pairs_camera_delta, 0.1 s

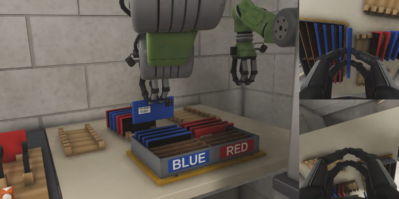R 353 -64 984, 4 98 19, 21 18 -96, 0, tips 18 -7 143, 18 3 143, -18 5 142, -18 -6 143. L 12 -1 806, -1 96 30, -47 -27 84, 4, tips 19 10 145, 18 -11 146, -18 -11 146, -18 9 146. Base. Camera 317, -4 -98 -20

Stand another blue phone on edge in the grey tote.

R: position x=+0 y=+0 z=+1 rotation rx=+0.1 ry=+0.0 rz=+0.0 thumb thumb_x=+0 thumb_y=-3 thumb_z=+1 index index_x=+0 index_y=+2 index_z=+2 middle middle_x=+0 middle_y=+2 middle_z=+2 ring ring_x=+0 ring_y=-2 ring_z=+2 | L: position x=+22 y=+12 z=-52 rotation rx=-1.2 ry=+1.5 rz=-0.2 grip=-4 thumb thumb_x=+0 thumb_y=-20 thumb_z=-11 index index_x=+0 index_y=+30 index_z=-18 middle middle_x=+0 middle_y=+31 middle_z=-18 ring ring_x=+0 ring_y=-31 ring_z=-19 | base forward=+0 left=+0 turn_left=+0.0
